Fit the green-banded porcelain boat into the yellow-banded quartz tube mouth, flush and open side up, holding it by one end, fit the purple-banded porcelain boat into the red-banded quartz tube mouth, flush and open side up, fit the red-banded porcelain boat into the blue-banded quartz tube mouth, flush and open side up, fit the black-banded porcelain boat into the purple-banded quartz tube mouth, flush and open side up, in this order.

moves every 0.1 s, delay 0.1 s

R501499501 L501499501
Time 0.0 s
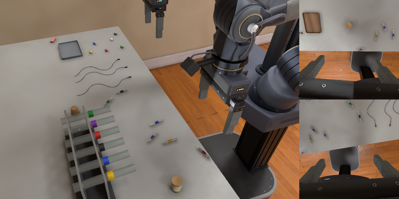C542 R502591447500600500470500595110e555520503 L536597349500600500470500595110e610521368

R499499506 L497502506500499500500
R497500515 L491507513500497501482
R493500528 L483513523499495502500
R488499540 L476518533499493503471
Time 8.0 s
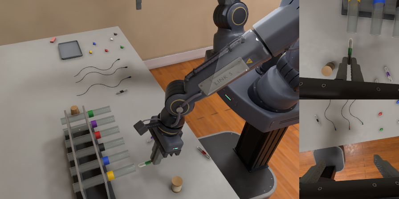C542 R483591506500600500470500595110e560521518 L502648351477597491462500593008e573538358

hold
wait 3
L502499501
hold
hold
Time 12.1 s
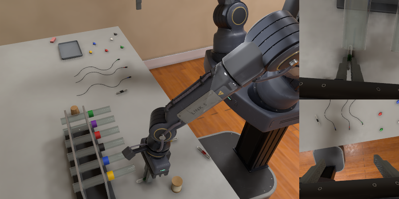C542 R483591506500600500470500595110e560521518 L497668349483598493463500593008e560553354

hold
hold
hold
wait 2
L505499502499500503500
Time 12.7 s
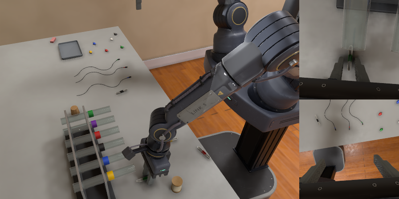C542 R483591506500600500470500595110e560521518 L497668349483598493463500593024e560553354

L509499504499500505500
L510499504499500505500
L507500503499499504483
L504501502
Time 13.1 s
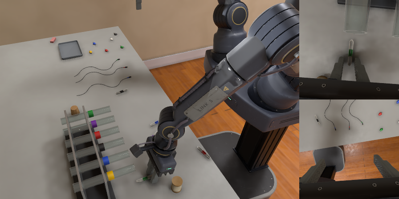C542 R483591506500600500470500595110e560521518 L500668350477597492463499593024e561550356

L502500501499500501500
hold
hold
hold
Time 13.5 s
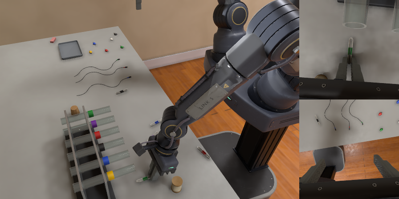C542 R483591506500600500470500595110e560521518 L500669351476597491463500593008e561549357

hold
L501499500500500500497
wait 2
L501493500
L502484500
L505472501
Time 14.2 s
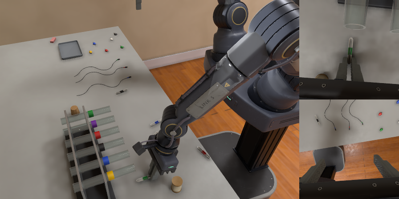C542 R483591506500600500470500595110e560521518 L500667351476597491463500593008e561548357

L508463503
L508462503
L506467501
L500478499
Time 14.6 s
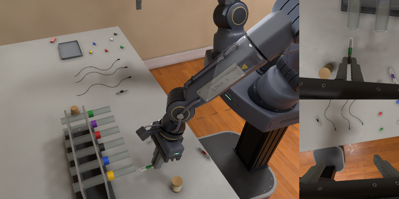C542 R483591506500600500470500595110e560521518 L503652351476597490463500593008e570539358

L496488497
hold
hold
hold
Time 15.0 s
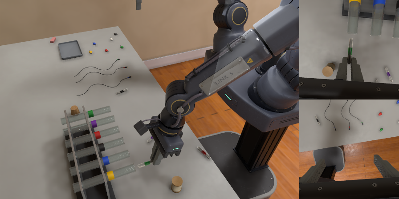C542 R483591506500600500470500595110e560521518 L502648351476597491463500593008e573537358

L497499499
L492499497
L487499495500501500500
L483499493
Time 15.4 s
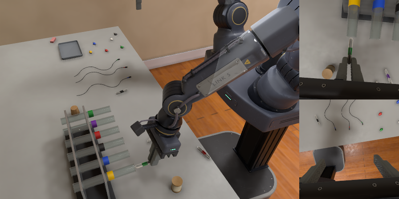C542 R483591506500600500470500595110e560521518 L499648350476597491463500593008e572538358

L481500493
L483501493
L488502495
L492502496
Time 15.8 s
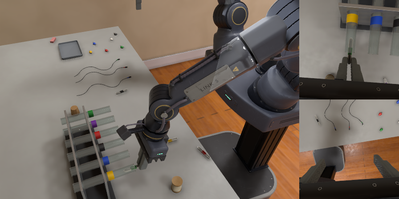C542 R483591506500600500470500595110e560521518 L491648347476597491464500593008e568543356

hold
hold
hold
L501499500500500500509
hold
